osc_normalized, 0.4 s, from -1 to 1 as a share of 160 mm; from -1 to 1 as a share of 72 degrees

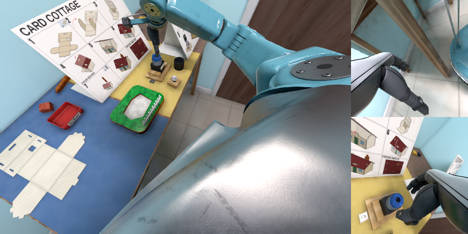R 573 -328 914, -1 0 -100, 83 -55 0, 59, tips 15 10 124, 22 84 126, 4 84 125. L 108 347 508, 0 0 -100, -94 34 0, 96, tips 15 12 123, 21 -106 124, 4 -106 125. Base. Camera 161 -44 1235, 34 -32 -89, -69 -72 0

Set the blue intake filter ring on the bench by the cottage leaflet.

[0.042, 0.011, -0.226, 0.001, -0.005, -0.085, -0.23, 0.000, 0.000, 0.000, 0.000, 0.000, 0.000, 0.000, 0.000, 0.000, 0.000, 0.000, 0.000, 0.000, 0.000, 0.000, -1.00, 0.000, 0.000, 0.000, 0.000, 0.000, 0.000, 0.000, 0.000, 0.000, 0.000, 0.000, 0.000]
